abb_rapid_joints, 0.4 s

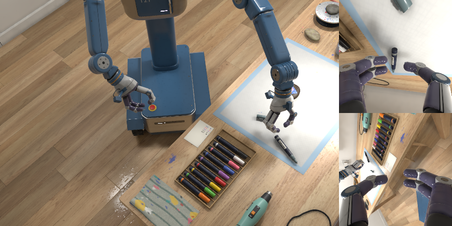R joints 141 -6 88 65 -45 62, 666 -43 909, 33 61 -72, -9 -74 -67, 30, tips 0 -24 130, 12 23 131, -12 23 131. L joints 118 24 53 -2 -38 -87, 748 449 805, 43 1 -90, -39 90 -18, 31, tips 0 25 129, 12 -23 130, -12 -23 130. Torso joints 567. Camera 1429 87 1984, -56 -4 -83, 5 100 -8
T_ROB_R: MoveAbsJ [140.5,-6.1,87.6,65.1,-45.1,61.6], vmax, fine, tool0;
T_ROB_R: g_MoveTo 30.1;
T_ROB_R: Set_thumb [0.0,-23.9,129.5];
T_ROB_R: Set_index [11.5,23.4,130.6];
T_ROB_R: Set_middle [-11.5,23.4,130.6];
T_ROB_L: MoveAbsJ [118.5,24.3,53.0,-2.3,-38.5,-86.9], vmax, fine, tool0;
T_ROB_L: g_MoveTo 30.7;
T_ROB_L: Set_thumb [0.0,24.6,129.3];
T_ROB_L: Set_index [11.5,-23.2,130.4];
T_ROB_L: Set_middle [-11.5,-23.2,130.5];
Set_torso [566.9];

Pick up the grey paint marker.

T_ROB_R: MoveAbsJ [140.7,-6.1,87.8,65.2,-45.0,61.4], vmax, fine, tool0;
T_ROB_R: g_MoveTo 30.3;
T_ROB_R: Set_thumb [0.0,-23.7,129.4];
T_ROB_R: Set_index [11.5,23.6,130.5];
T_ROB_R: Set_middle [-11.5,23.6,130.5];
T_ROB_L: MoveAbsJ [108.5,22.2,42.3,4.1,-39.6,-89.8], vmax, fine, tool0;
T_ROB_L: Set_thumb [0.0,24.5,128.9];
T_ROB_L: Set_index [11.5,-23.6,130.3];
T_ROB_L: Set_middle [-11.5,-23.6,130.3];
